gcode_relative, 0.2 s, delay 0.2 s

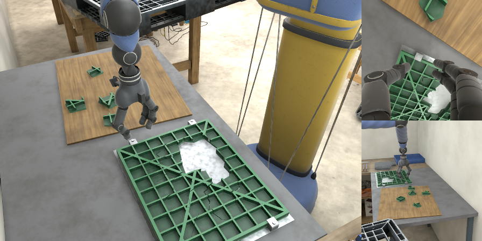R 769 -179 88, 0 1 -100, -100 -1 0, 54, tips 0 -39 176, 15 37 178, -15 37 178. Base. Camera 1216 430 754, -55 -52 -65, -68 73 0

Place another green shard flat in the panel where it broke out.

G91 G1 X4.2 Y-48.1 Z0.1 A0.4 B0.0 C-16.9 S53.3
